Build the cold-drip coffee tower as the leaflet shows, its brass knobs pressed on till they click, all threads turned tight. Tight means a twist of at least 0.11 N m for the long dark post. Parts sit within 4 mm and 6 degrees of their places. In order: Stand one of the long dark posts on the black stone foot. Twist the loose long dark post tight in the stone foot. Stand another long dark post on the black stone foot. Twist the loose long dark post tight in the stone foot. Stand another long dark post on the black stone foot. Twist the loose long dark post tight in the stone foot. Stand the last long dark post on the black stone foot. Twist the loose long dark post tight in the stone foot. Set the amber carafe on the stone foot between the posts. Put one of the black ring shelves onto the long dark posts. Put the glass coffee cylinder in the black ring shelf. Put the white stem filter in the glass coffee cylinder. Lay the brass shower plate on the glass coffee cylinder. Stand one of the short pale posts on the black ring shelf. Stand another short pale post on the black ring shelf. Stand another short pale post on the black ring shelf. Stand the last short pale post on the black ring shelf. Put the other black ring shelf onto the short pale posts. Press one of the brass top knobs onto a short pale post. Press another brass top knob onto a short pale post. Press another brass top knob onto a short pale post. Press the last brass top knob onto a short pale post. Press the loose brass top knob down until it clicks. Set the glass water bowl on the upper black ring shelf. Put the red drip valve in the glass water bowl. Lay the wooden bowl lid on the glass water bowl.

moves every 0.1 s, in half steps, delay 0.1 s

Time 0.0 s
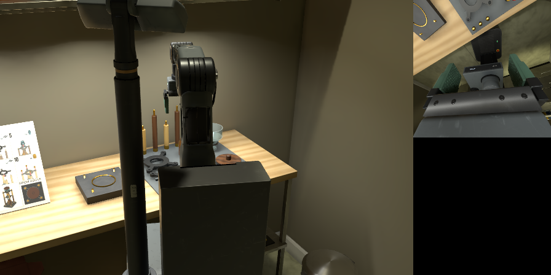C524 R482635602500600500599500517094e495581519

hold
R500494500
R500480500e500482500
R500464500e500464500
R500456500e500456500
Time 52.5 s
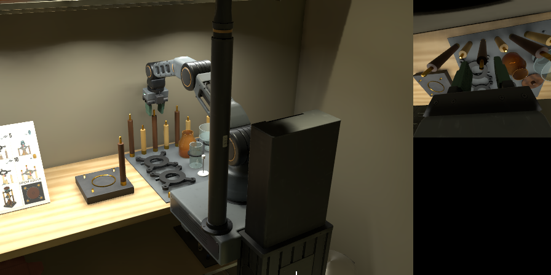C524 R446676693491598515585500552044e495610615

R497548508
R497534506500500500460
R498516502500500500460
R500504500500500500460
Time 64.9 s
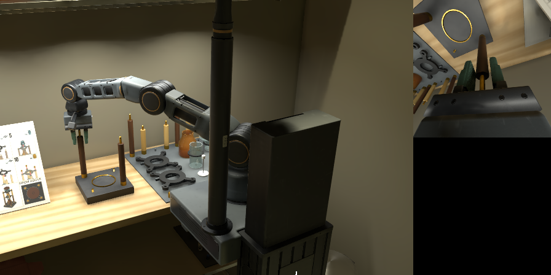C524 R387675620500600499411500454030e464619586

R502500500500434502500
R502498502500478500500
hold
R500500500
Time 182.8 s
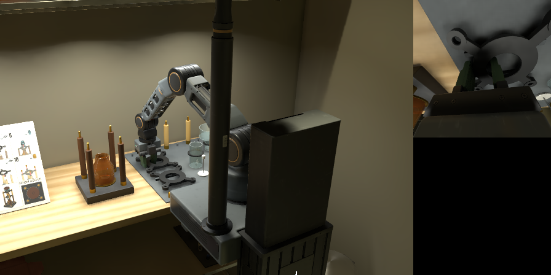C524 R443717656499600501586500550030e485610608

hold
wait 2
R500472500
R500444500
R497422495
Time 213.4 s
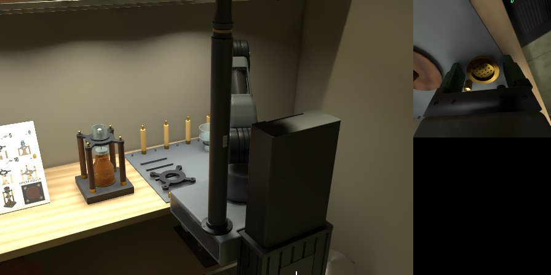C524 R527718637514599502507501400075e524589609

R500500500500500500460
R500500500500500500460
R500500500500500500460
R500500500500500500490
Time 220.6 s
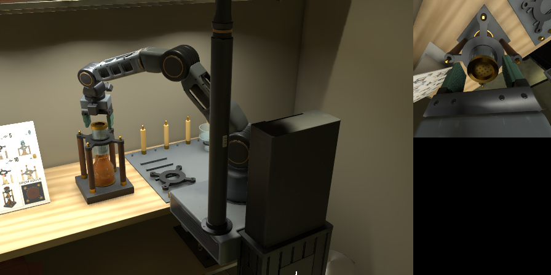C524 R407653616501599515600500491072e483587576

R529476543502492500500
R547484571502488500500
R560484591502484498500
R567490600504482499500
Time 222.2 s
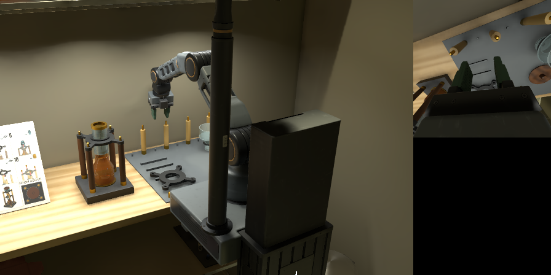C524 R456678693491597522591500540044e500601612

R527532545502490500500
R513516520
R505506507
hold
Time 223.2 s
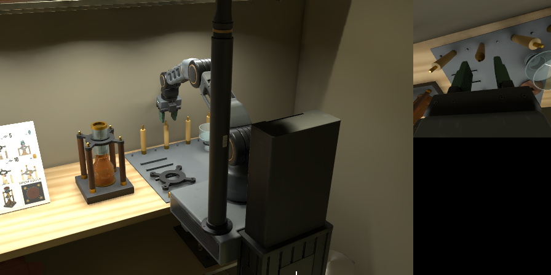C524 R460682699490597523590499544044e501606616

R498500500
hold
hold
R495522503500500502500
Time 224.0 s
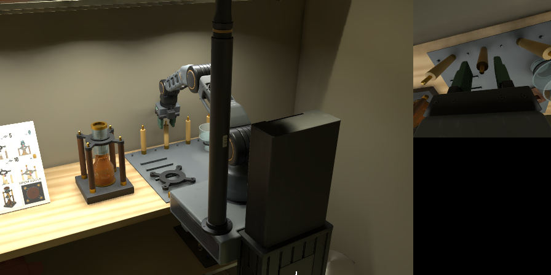C524 R458694701488597522589501545044e499614620

R496532510500500500460
R497514504500500500460
R500504500500500500460
hold
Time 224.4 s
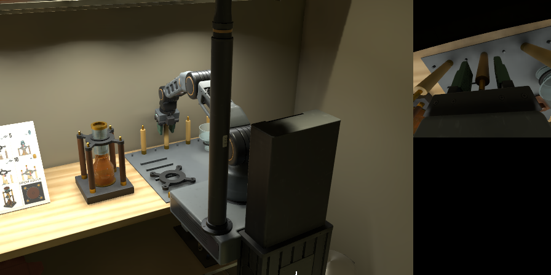C524 R457699702488597522589501545044e498618621

hold
R500500500500500500463
hold
hold
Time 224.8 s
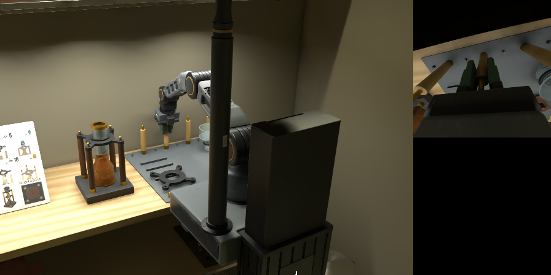C524 R457699702488597522589501545021e498618621

hold
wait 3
R500472500
R500442500
R502422500
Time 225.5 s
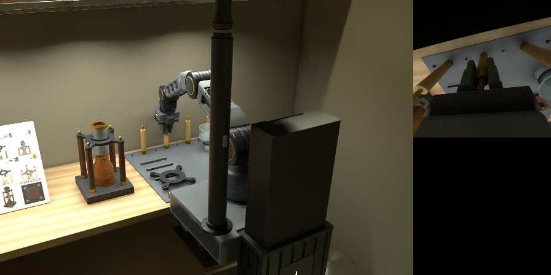C524 R457694702488597522589501545021e499615620

R500420498
R492430489
R478444474500496500500
R455450452500492500500
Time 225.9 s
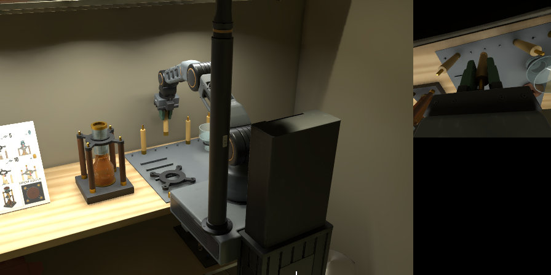C524 R456678700488597522589501546021e499607616

R436448431500490500500
R428448419500490500500
R425452415500492500500
R423456414500492500500
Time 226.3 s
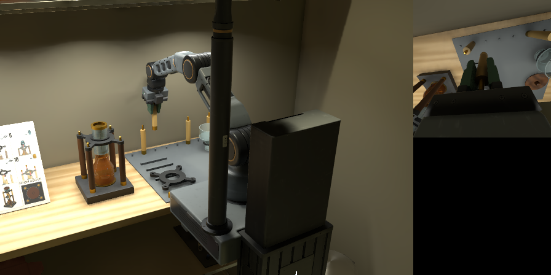C524 R442667685486597522585501552021e495597605

R423456414498490500500
R423456414498490500500
R422456416500490500500
R422456416500490500500
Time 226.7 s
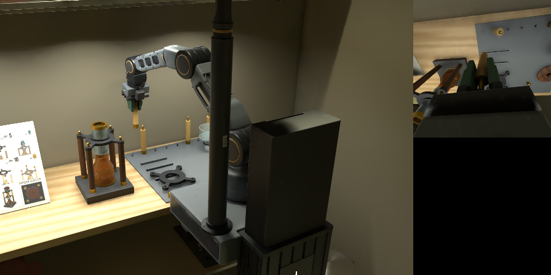C524 R425657665485597520582500558021e490592595

R423456414500490500500
R423458414500490500500
R423456414500490500500
R422458416500490500500
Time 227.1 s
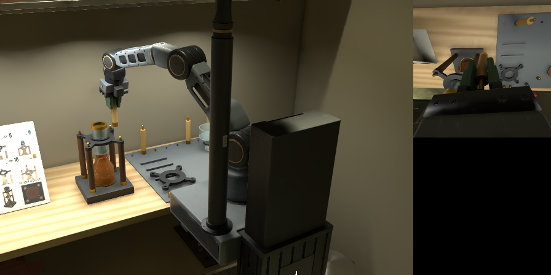C524 R408648646484597519577500564021e484591587

R422460416500490500500
R426466417498490502500
R431474424500492502500
R450492445500494500500
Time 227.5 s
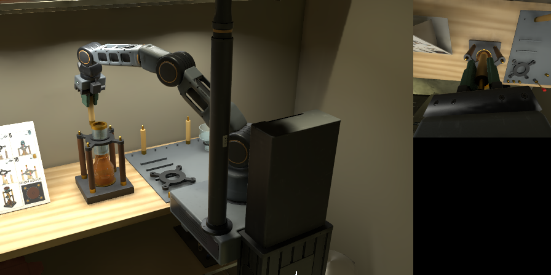C524 R391639627482597518572500569021e475596581

R471508469500494500500
R488508488
hold
R500500500
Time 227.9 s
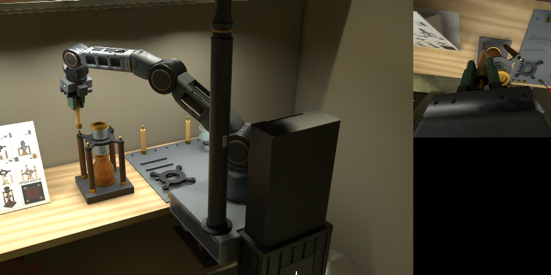C524 R385640620482597518570500572021e473599580

hold
hold
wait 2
R502500500
hold
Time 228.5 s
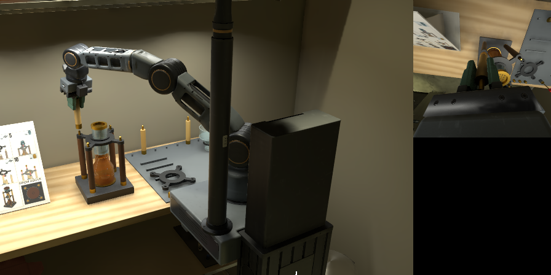C524 R385640621482597518570500572021e473599580

hold
hold
R500500500
R502506500
R502510498
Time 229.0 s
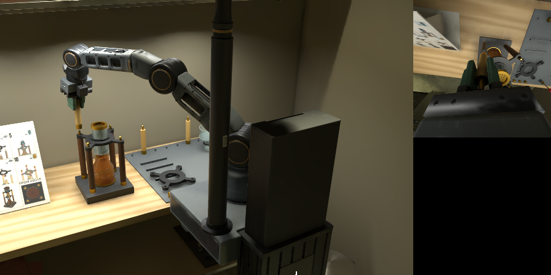C524 R386641621482597517570500572021e473599580

R500510498
R500510500
R502512500
R502510500
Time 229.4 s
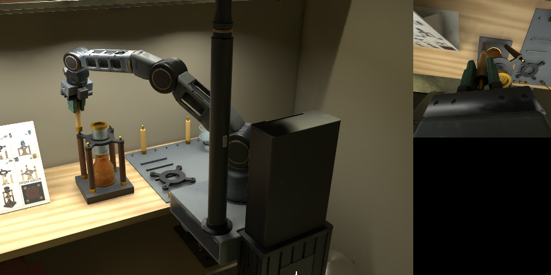C524 R386643620482597518570500572021e473598579

R502512500
R500514502
R500510500
R502508500
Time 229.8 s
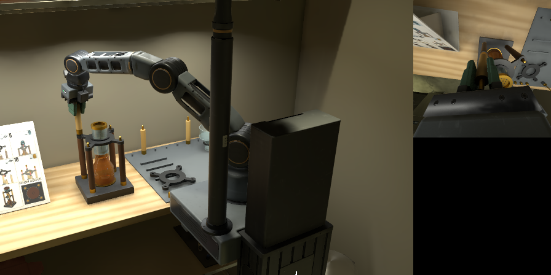C524 R386646620481597517570501572021e473598580

R502510500
R502512500
R502514500
R500516500
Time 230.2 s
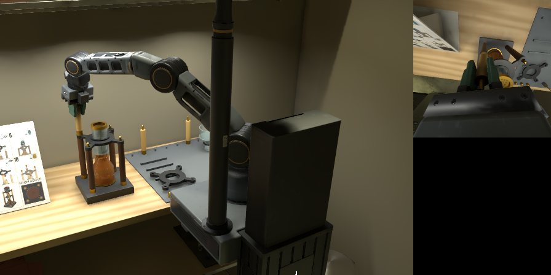C524 R386646620481596518570501572021e474598579

R500500502
hold
hold
hold
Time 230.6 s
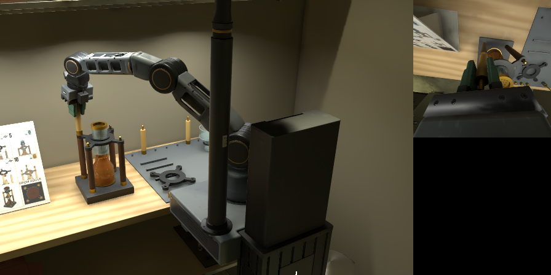C524 R386647620481597517570501572021e473598580

hold
hold
R502500500500500500515
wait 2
R502500500500500498500
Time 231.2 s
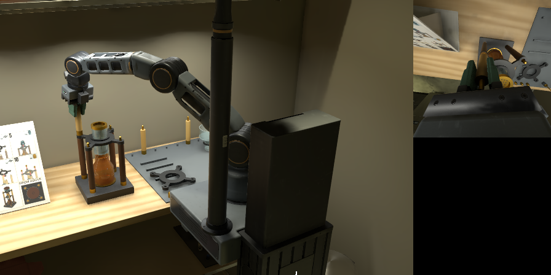C524 R386647620481597517570501572023e473598580

hold
hold
R500494498
R505470495
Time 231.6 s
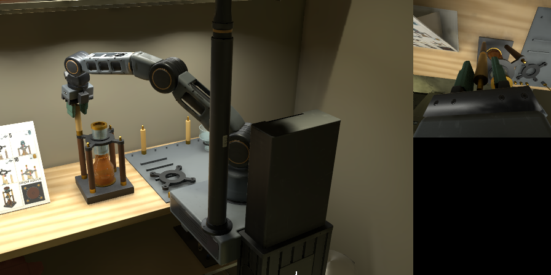C524 R386646620482597517570500572036e473598580

R510444489
R512430488
R514432490
R520444499498504500500
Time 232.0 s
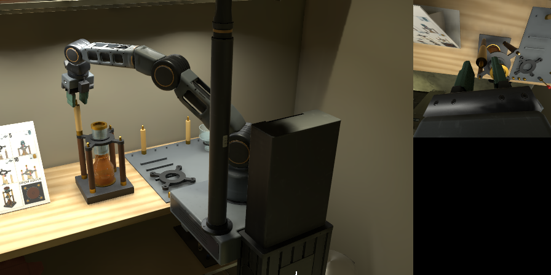C524 R388634618482597517570500572036e475595578

R528460513498508498500
R540488539498510498500
R551520561498510498500
R558546576498512498500
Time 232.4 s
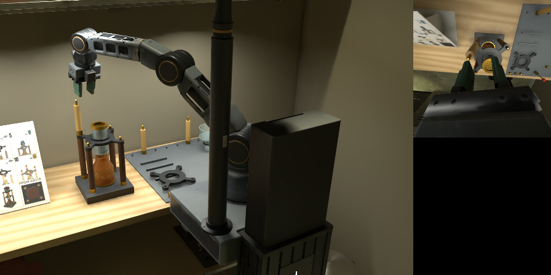C524 R395628624484597517574500567036e479592579

R560562583498512500508
R557570586498510500500
R557570586498510498500
R557570584498510498500
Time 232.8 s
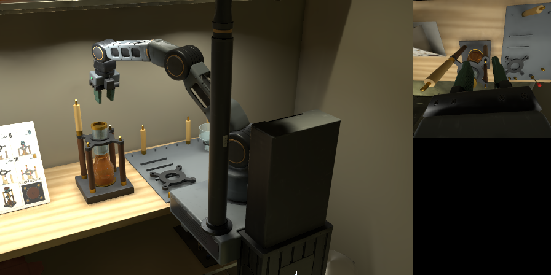C524 R410644645487598517580501560044e485590588

R558572582500510498500
R555572584500510498500
R555572584498510500500
R555572584498512500500
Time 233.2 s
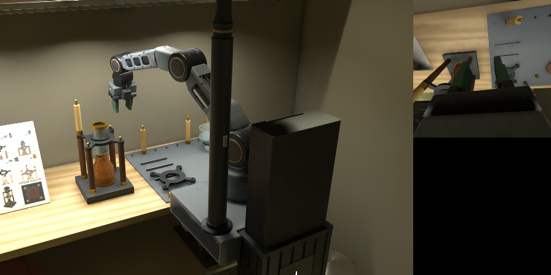C524 R422661664489598516584501554044e487596598

R556572582498510498500
R550574579498510498500
R543574572500510500500
R530560552500508500500
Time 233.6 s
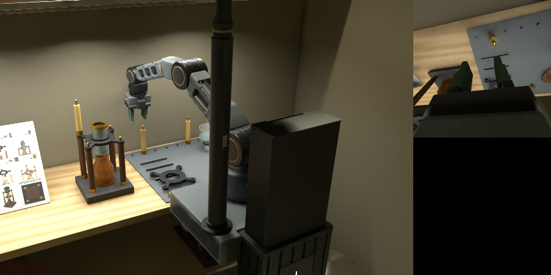C524 R433677682491598516588500547044e489608609

R518542529500506500500
R506522511
hold
hold
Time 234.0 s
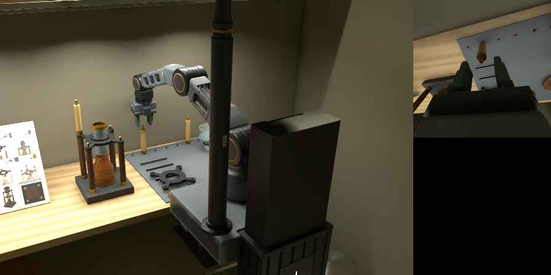C524 R435683686492598516590501544044e489612612

hold
hold
R498500500
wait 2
R500504500
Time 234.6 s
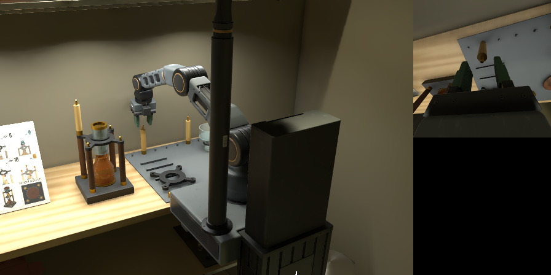C524 R435683686492598516590500544044e488612612

R500522502
R497542506
R496556510
R496558510
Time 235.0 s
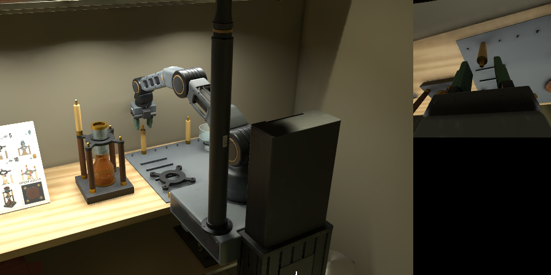C524 R434688686492598516590500544044e488615613

R497546508
R497530504500500500460
R500514502500500500460
R500504500500500500460
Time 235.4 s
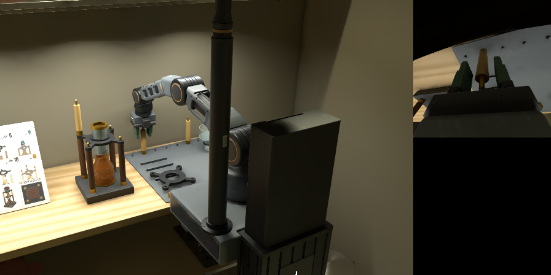C524 R434698688492598516590500544044e486622616

R500500500500500500460
R500498500500500500467
hold
hold
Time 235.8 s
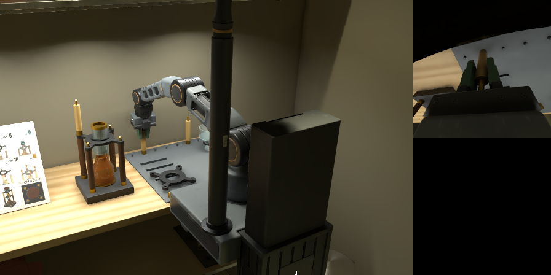C524 R434699688492598516590500544021e486623616

hold
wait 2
R500474500
R500444500
R500422498
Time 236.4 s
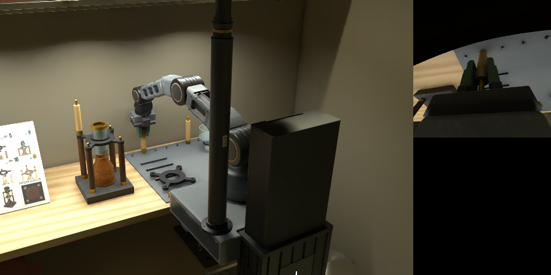C524 R434693688492598516590500544021e487620615

R499414496500498500500
R493412483500492500500
R485410467500486500500
R481404456500482498500
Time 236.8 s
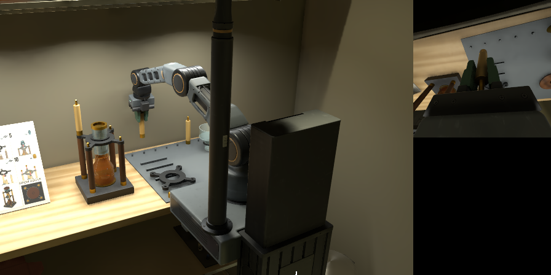C524 R433676685491598516588500548021e488613612

R479398452500480498500
R478398446500478500500
R475402439498478500500
R471412428498478500500
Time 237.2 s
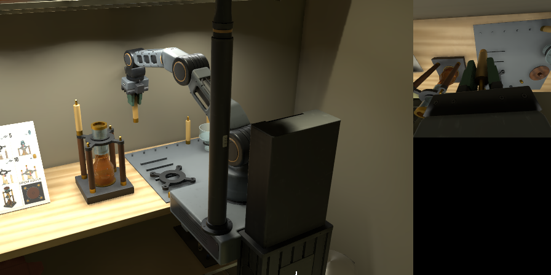C524 R427651672489598514578500563021e490598602

R464424419500476500500
R460446408500476500500
R456466400500478500500
R456488398500478500500
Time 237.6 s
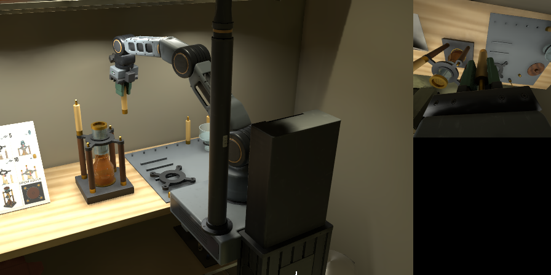C524 R419638651487598512565499576021e490588590

R459504402498480500500
R469512426498484500500
R479516452500488500500
R490512476
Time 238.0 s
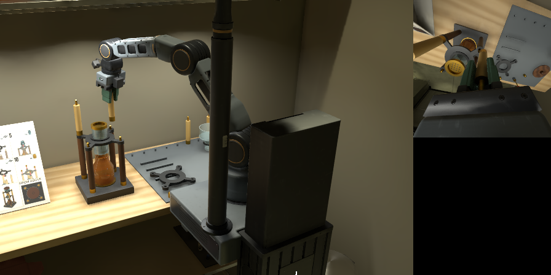C524 R412640634485598510555499584021e490585583

R497502493
hold
hold
hold
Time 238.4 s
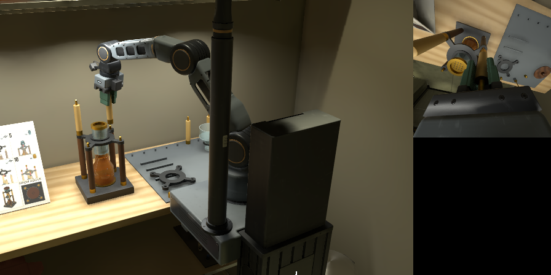C524 R412641633485598510555500584021e490584582

hold
hold
R502500502
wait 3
R498502500
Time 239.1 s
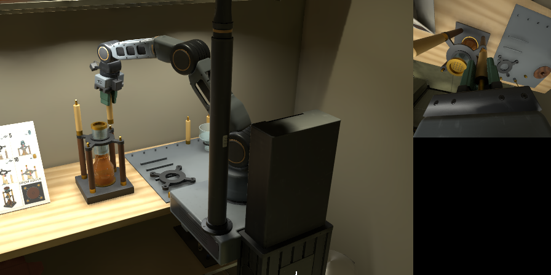C524 R412641634485598510555500584021e490584583

R496504499
R498508500
R500510500
R500510500
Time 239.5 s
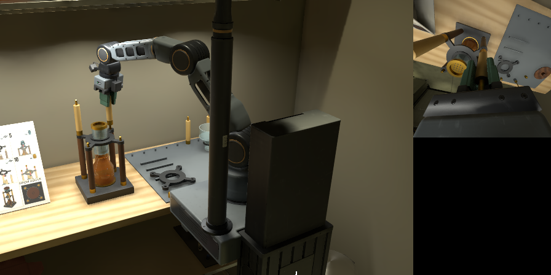C524 R411642634485598510555499584021e489585583

R500510500
R500512500
R500512500
R500510500
